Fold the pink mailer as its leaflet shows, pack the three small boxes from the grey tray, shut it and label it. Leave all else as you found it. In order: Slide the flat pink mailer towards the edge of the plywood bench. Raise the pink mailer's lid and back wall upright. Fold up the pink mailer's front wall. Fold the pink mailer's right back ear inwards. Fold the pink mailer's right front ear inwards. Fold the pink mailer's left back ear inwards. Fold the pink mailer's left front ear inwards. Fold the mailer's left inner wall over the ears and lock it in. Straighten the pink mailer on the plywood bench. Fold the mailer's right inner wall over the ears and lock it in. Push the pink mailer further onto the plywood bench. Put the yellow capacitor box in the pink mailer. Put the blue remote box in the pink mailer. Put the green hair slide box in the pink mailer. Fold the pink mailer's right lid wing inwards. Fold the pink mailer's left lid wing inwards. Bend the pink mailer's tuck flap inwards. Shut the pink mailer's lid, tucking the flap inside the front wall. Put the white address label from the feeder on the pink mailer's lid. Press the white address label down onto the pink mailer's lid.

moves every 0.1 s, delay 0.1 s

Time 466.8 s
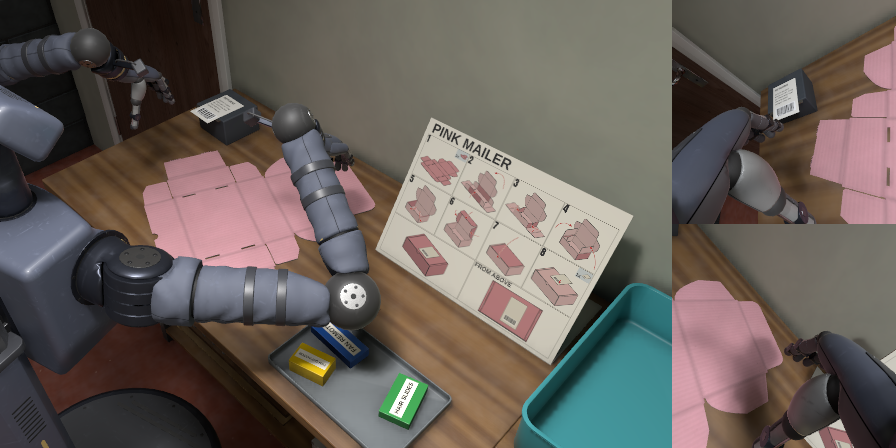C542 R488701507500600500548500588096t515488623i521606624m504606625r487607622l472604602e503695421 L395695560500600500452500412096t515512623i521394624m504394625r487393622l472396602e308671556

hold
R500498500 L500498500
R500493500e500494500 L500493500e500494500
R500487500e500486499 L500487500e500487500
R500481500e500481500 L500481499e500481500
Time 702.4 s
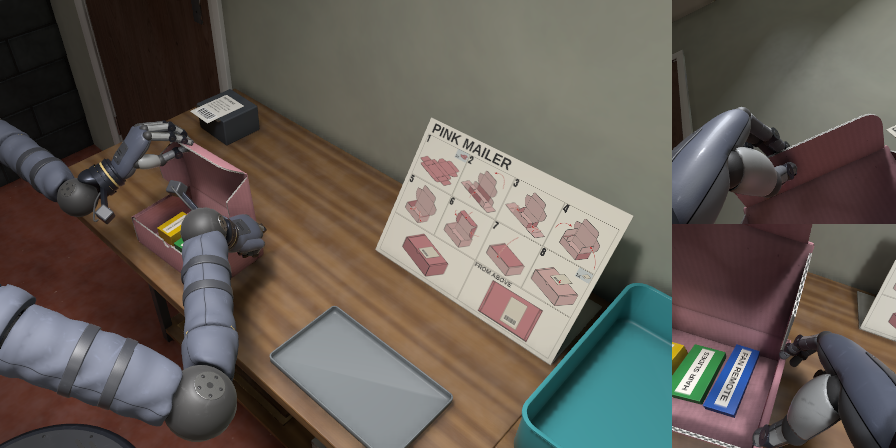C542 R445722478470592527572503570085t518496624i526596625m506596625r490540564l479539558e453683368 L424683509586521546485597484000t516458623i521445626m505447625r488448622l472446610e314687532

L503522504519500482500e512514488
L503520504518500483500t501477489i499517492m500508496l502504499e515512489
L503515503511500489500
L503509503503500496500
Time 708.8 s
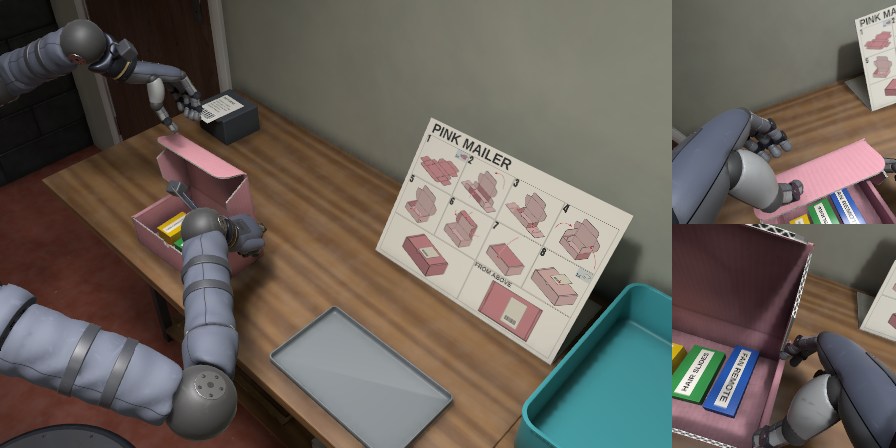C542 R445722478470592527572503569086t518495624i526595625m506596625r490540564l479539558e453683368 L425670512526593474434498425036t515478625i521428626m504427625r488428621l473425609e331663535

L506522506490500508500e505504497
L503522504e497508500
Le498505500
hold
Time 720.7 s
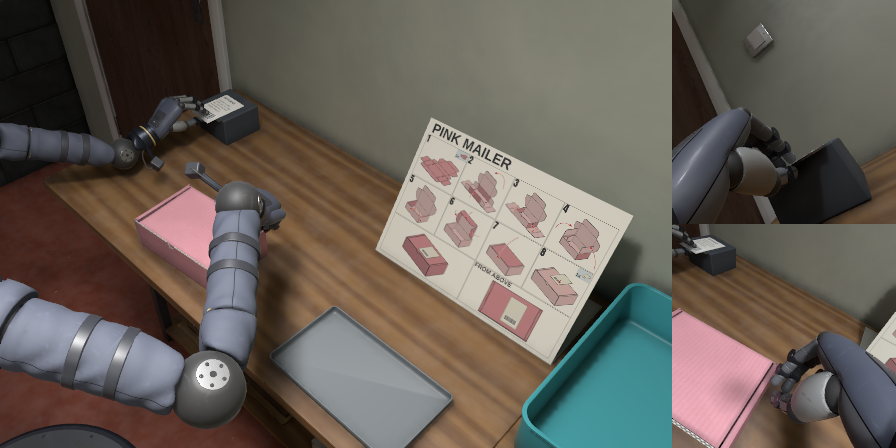C542 R454707477468593520552500585003t515538624i523556625m506556625r491540566l478539560e457674366 L413723600566541563471591471001t515461625i521445625m504446627r487446621l473446610e311692529

L500494500t502483492i499513496m501505496
L500492500t503478491i499513495m501506497r501504498
R500499500 L499490499m500504498r502505498
L498483498m500503499
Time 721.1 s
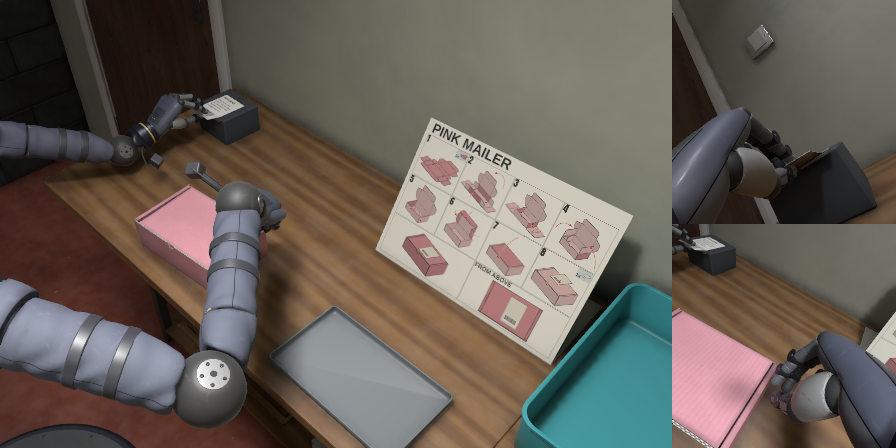C542 R454707477468593520552500585003t515538624i523556625m506556625r491540566l478539560e457674366 L413721600566541563471591471000t515460624i521449625m504448624r486450623l473451610e309692530

L496476495t502481492r501503499
L494468493t502482492i498513495m501505498e479488508
L494466486r500501500e477487508
L497470474501499500500e479492504
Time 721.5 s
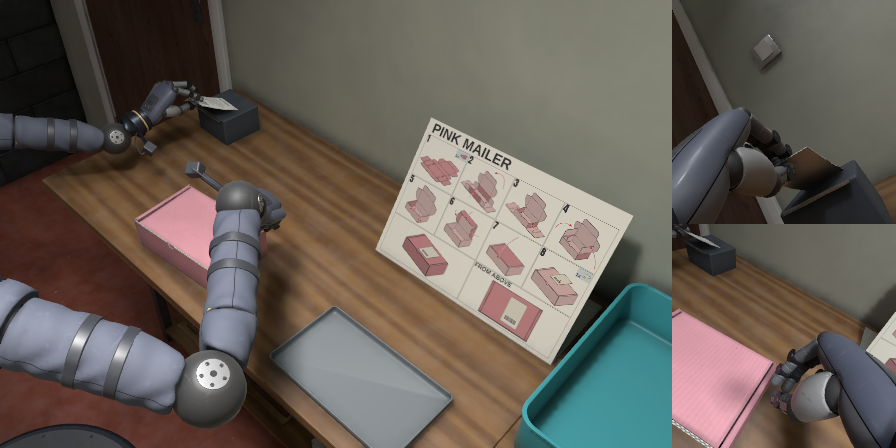C542 R454707477468593520552500585003t515538624i523556625m506556625r491540566l478539560e457674366 L411709597565541563471591471000t515458623i520448626m504447625r488454621l473451610e302688532

L502479461e485499500
L507489453500499500500e493504498
L509496450500498500500e500508496
L510498448
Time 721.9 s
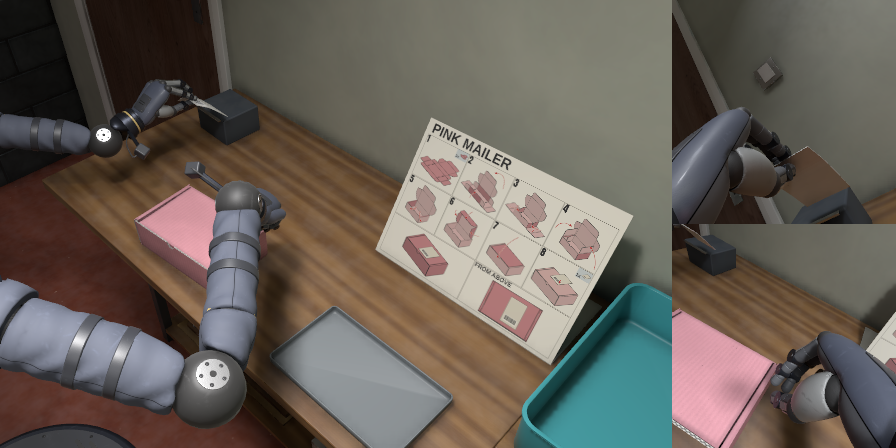C542 R454707477468593520552500585003t515538624i523556625m506556625r491540566l478539560e457674367 L411702583564541565471591471000t514458623i519448626m505447625r488455621l473451610e296687533

L510498448500499500500
L510498448500498500500
L510498448e515513492
L510498448500499500500e517513491
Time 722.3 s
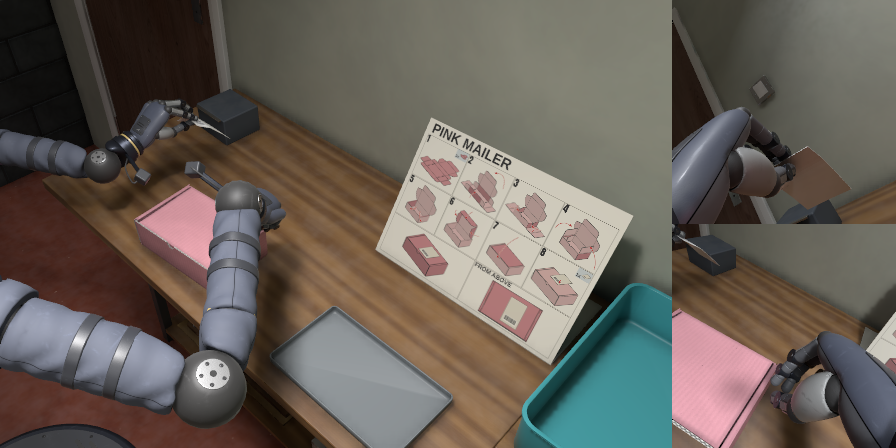C542 R454707477468593520552500585003t515538624i523556625m506556625r491540566l478539560e457674367 L416701557562541566472591470000t514458623i519448626m505447625r488455621l473451610e299693530

L510498449500498499500t503483493m500505498r500501499e520516488
L510498449e522518485
L510497449500499500500e524517484
L509498448500499500500e526517481
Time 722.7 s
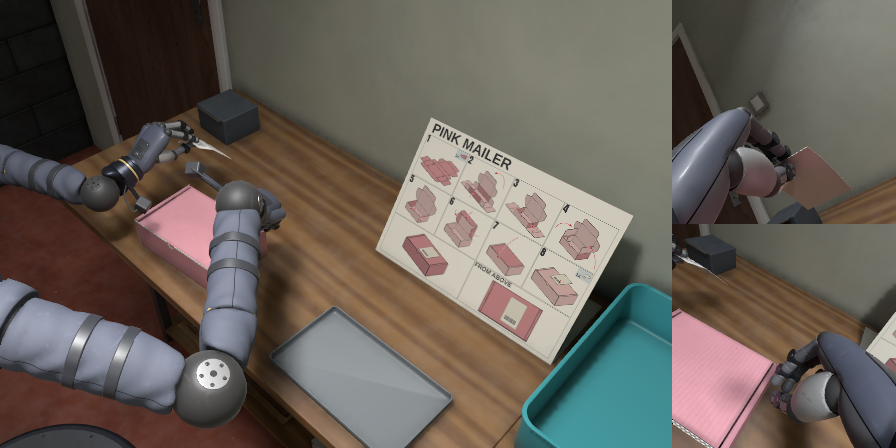C542 R454707477468593520552500585003t515538624i523556625m506556625r491540566l478539560e457674367 L420700537561541568473591470000t514458623i519448626m504447625r488456620l473451610e307700525

L509498448500498500500e528517478
L510498448e529516475
L510499448500499500500e530516473
L510498449500498500500e530514471
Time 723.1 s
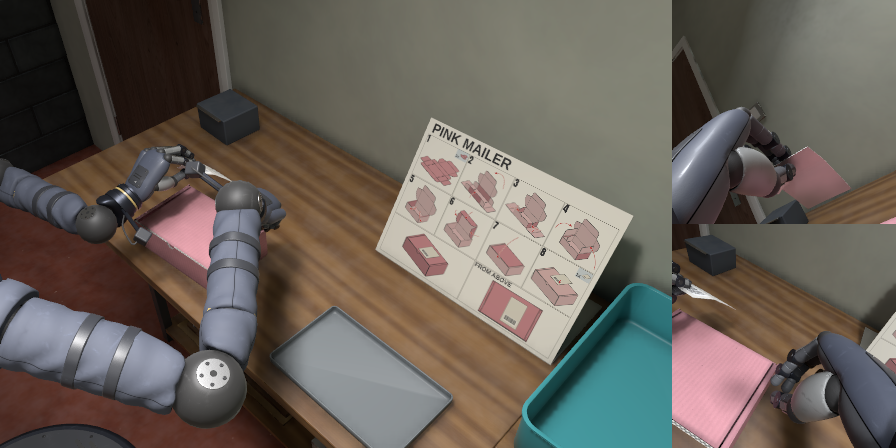C542 R454707477468593520552500585003t515538624i523556625m506556625r491540566l478539560e457674367 L424699512559541569474591469000t514458623i519448626m504447625r488456620l473451610e319707515

L509501454e526512471
L506509466500499500500e516510477
L503513480i500514494
L501508492
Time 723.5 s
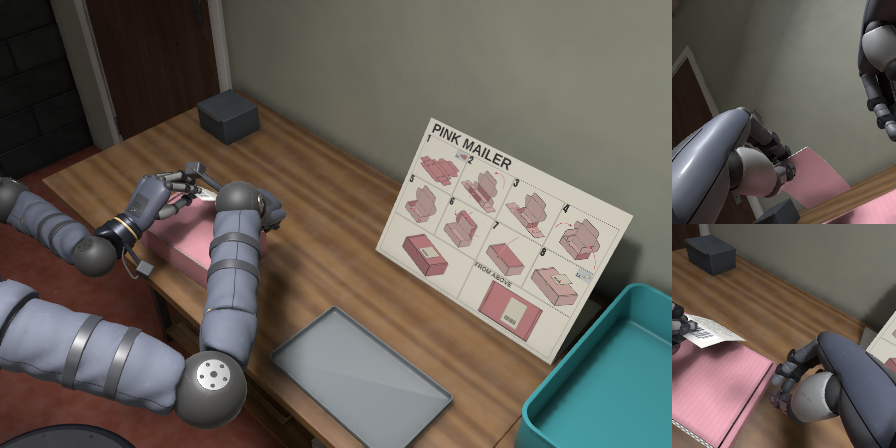C542 R454707477468593520552500585003t515538624i523556625m506556625r491540566l478539560e457674367 L428701494558541571474591468000t514458623i519448626m504447625r488456620l473451610e329712504

hold
hold
L500500500
R496501505499499499500 L500503500
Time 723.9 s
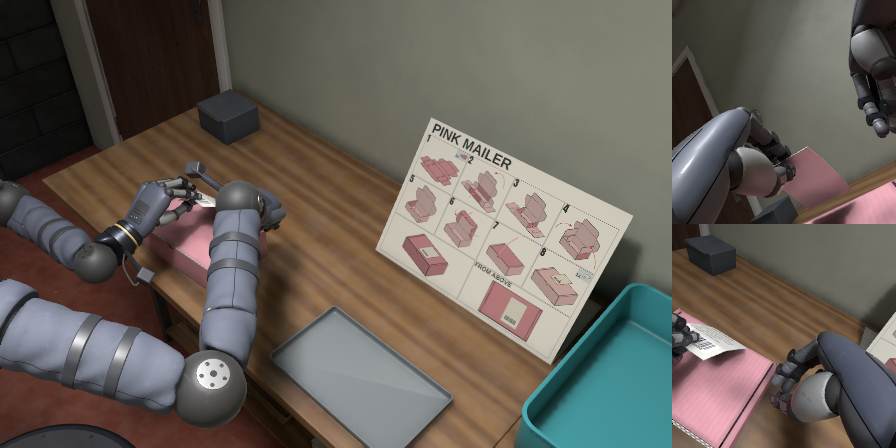C542 R454707477468593520552500585003t515538624i523556625m506556625r491540566l478539560e457674367 L428703493558541570474591468000t514458623i519449626m504447625r488456620l473451610e330713502

R488503518498499497500 L501511499
R480504529497499495500e502504534 L500517498
R477504534497499494500e501503539 L498517497
R477504534497499494500 L496515495
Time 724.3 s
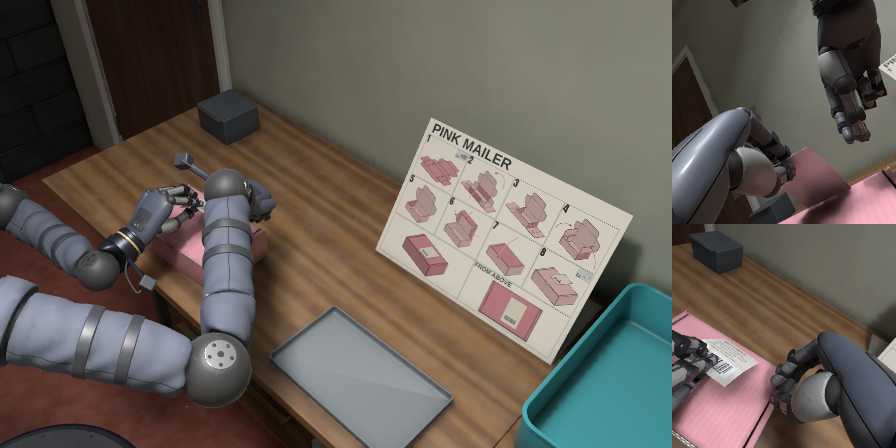C542 R449708484471594517551500586003t515538624i523556625m506556625r491540566l478539560e457676375 L428707492558541571474591468000t514458623i519449626m504447625r488456620l473451610e329714501

R477504532497499494500 L495514494
R478505530497499495500 L495513494t504484494m500504498
R482509526498499496500 L496512495
R487514519498500497500 L496511495
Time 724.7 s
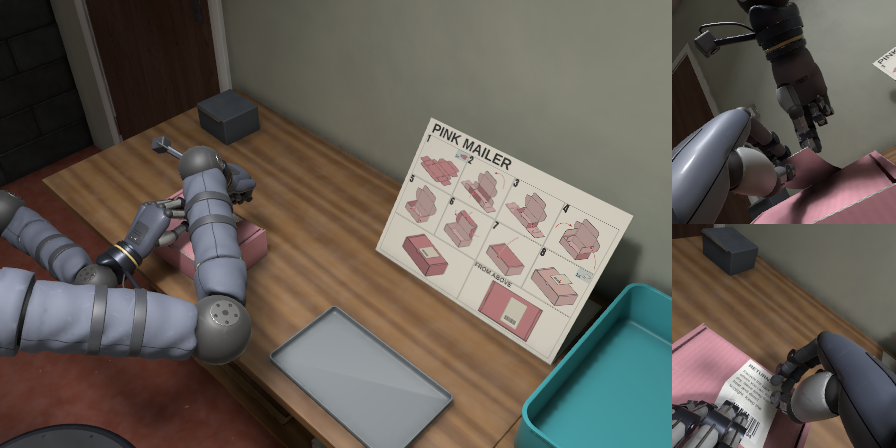C542 R440711498479597512549500587003t515538624i523556625m506556625r491540566l478539560e456678393 L426713490558541570474591468000t514458624i519449626m504447625r488456620l473451610e327716498

R493517509499500498500 L496510495
R498517502 L497509496
R500513499 L498505498
R500508499
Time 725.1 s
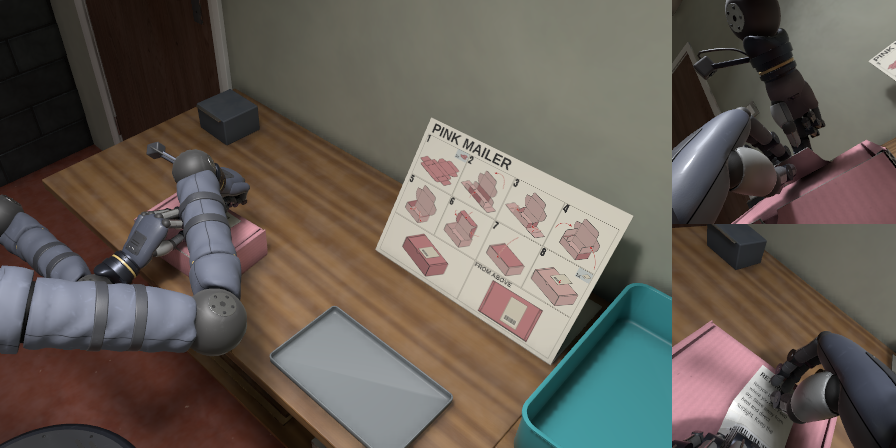C542 R436718503482598510549500587003t515538624i523556625m506556625r491540566l478539560e453681399 L424718488558541570474591468000t514458624i519449626m504447625r488456620l473451610e326718497

R500506500
R500507500 L500500500
R500507500
R500506499
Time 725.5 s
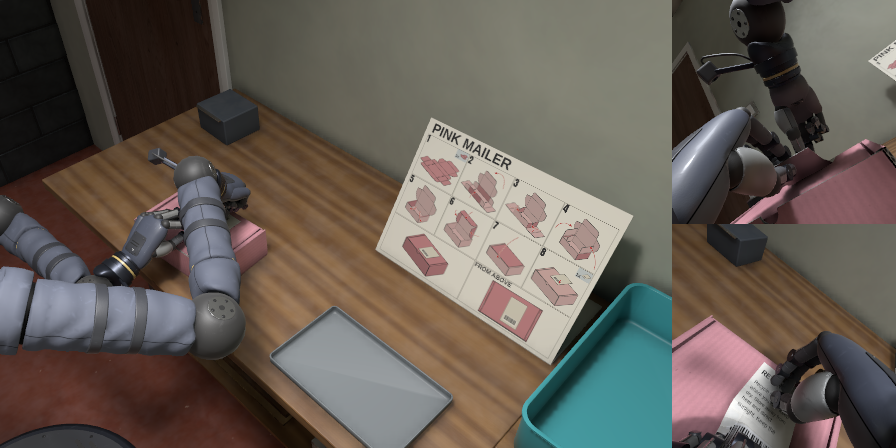C542 R437721503482598510549500587003t515538624i523556625m506555624r491540566l478539560e453682398 L424718488558541570474591468000t514458624i519449626m504447625r488455620l473451610e326718496

R500506499 Lt504484493i500515493
Rm501502502
hold
hold
Rm500504503 L500499501498500502500t502490496i503511495m500502499e502498503
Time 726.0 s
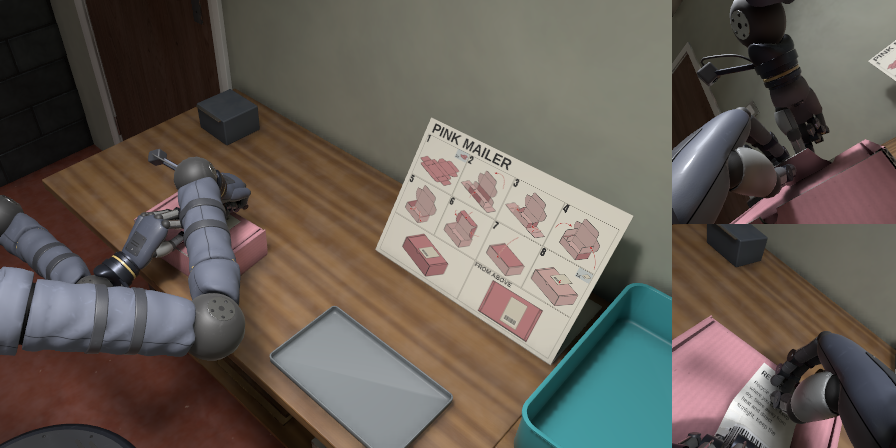C542 R437721503482598511549499587002t515538624i523556625m506554624r491540566l478539560e452683398 L424718488558541570474591468000t514459624i517449625m504447625r488455620l473451610e326718496

L501498502496500504500t500498500i501502500m500501500
Rm500504504 L502497502494500505500t500501500i499499500m500499500r500499500l500499500
Rm500505504 L502497502494500505500t500502500i497497500m500497500r500497500l500497500
L502497503494500505500t500503500i498495500m500496500r500495500l500496500
